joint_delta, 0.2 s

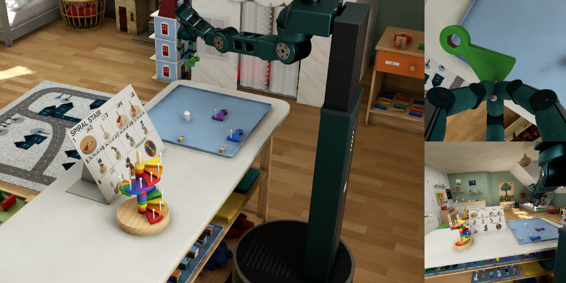R joints 25 72 35 -35 -82 -121, 641 -327 226, 6 -3 -100, -8 100 -3, 0, tips 0 -9 152, 6 3 152, -6 3 152. Torso joints 585. Base. Camera -401 1995 1327, 31 -79 -52, -93 -37 1

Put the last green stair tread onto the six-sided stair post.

R500496500499504503500t500512493i484491489m515491490 T522 B500500500
